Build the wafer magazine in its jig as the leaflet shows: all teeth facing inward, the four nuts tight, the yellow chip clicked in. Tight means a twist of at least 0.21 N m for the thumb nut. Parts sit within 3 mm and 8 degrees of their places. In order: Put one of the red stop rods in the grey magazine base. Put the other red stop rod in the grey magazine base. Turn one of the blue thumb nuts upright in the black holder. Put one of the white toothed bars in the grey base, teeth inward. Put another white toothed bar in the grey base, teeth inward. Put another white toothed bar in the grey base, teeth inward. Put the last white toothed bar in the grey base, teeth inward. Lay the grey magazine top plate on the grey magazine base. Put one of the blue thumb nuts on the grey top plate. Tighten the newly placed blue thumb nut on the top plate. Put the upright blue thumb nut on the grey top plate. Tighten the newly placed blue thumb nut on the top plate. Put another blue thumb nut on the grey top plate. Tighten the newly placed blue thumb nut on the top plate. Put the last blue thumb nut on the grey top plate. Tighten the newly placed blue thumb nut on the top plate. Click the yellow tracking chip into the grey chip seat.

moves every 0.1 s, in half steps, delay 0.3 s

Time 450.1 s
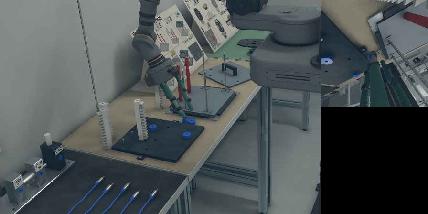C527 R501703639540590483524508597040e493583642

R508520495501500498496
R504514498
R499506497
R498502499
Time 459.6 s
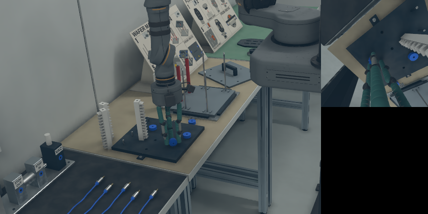C527 R489707598501600492407504536031e497575606

R501486498507500500500
R501486498511500502500
R499486497521500504500
R501486498535500505500
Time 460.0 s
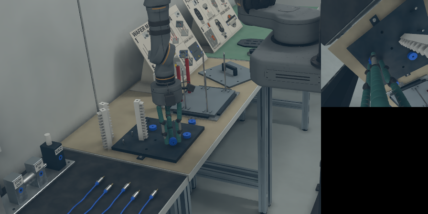C527 R489706598501600494407503536031e497574605

R502488494543500506500
R501490491550502508500
R502492494552502507500
R500494496554502508500
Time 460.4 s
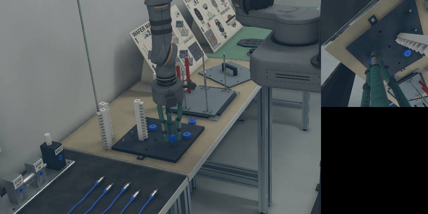C527 R489703598499600508407496536031e498571594

R502498494551502509500
R502500494551500509500
R502500494552500507500
R500502493552500507500
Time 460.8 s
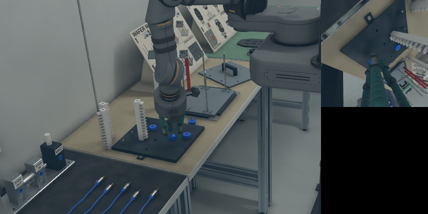C527 R489701596494590544408478533031e497576566

R501506491550500508500
R502508494550500508500
R503510495545500507500
R503512495538498508500
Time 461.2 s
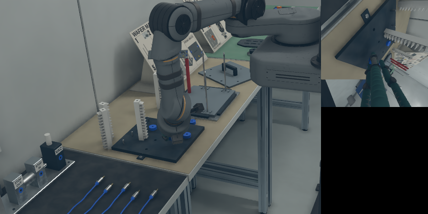C527 R489701595491566574410463522031e498593543

R499512497526498504500
R500510500515500502500
R500510500506500502500
R500510500
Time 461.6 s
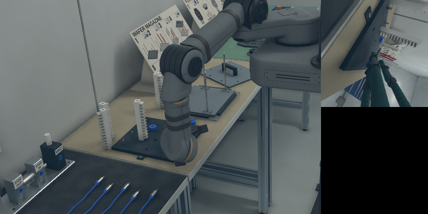C527 R490703594489537592412454508031e503617532

R500508500
R500504500500500500512
R500500500
R499496502
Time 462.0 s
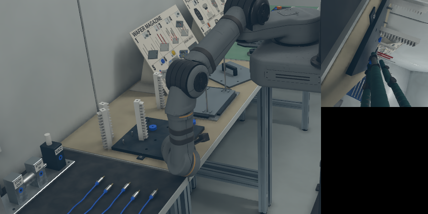C527 R490705594489530595412452505031e505625532

hold
hold
hold
hold
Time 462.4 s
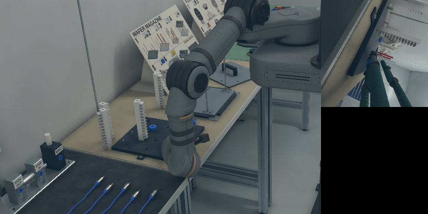C527 R490705594489530595412452505043e505625532

hold
R500486500
R500468500497500501500
R496442500490502505500
R490420501480506513500
R478412505471512519500
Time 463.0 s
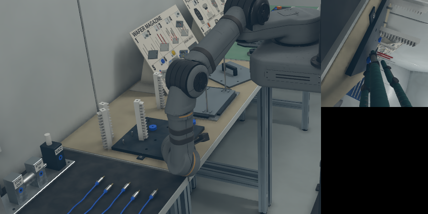C527 R490704594489530595412452505043e505623531

R466414509463516524503
R455428511461520525500
R445442512462522523503
R438454512460524522500
